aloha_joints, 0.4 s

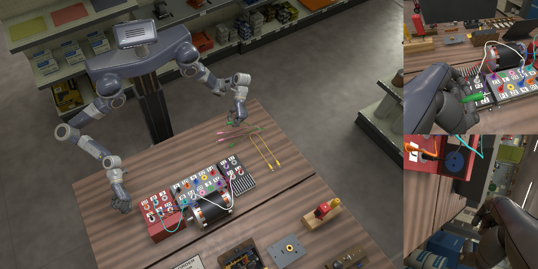R joints 83 69 -100 106 10 -43 -3, 549 -417 201, 49 -69 -53, 82 57 0, 15, tips 17 26 107, 17 68 108, 6 43 74, -10 40 66, -22 39 60. L joints 75 37 -41 114 72 -98 20, 417 270 267, 1 -60 -80, -100 -2 0, 1, tips 17 -34 106, 19 -56 108, 6 -45 63, -10 -43 56, -22 -42 51. Torso joints 671. Base. Camera 1184 -221 1587, -50 21 -84, 46 88 -5
[1.312, 0.643, -0.718, 1.991, 1.259, -1.707, 0.350, 0.01, 0.017, -0.034, 0.106, 0.019, -0.056, 0.108, 0.006, -0.045, 0.063, -0.010, -0.043, 0.056, -0.022, -0.042, 0.051, 1.446, 1.197, -1.751, 1.844, 0.178, -0.750, -0.050, 0.15, 0.017, 0.026, 0.107, 0.017, 0.068, 0.108, 0.006, 0.043, 0.074, -0.010, 0.040, 0.066, -0.022, 0.039, 0.060, 0.671, 0.000, 0.000, 0.000]

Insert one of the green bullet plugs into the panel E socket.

[1.168, 0.989, -0.561, 1.948, 1.577, -1.757, 0.661, 0.00, 0.019, -0.047, 0.099, 0.021, -0.043, 0.101, 0.006, -0.044, 0.063, -0.011, -0.042, 0.056, -0.021, -0.042, 0.051, 1.447, 1.195, -1.752, 1.843, 0.175, -0.749, -0.049, 0.15, 0.017, 0.026, 0.106, 0.018, 0.068, 0.108, 0.006, 0.044, 0.075, -0.010, 0.040, 0.066, -0.021, 0.039, 0.060, 0.671, 0.000, 0.000, 0.000]
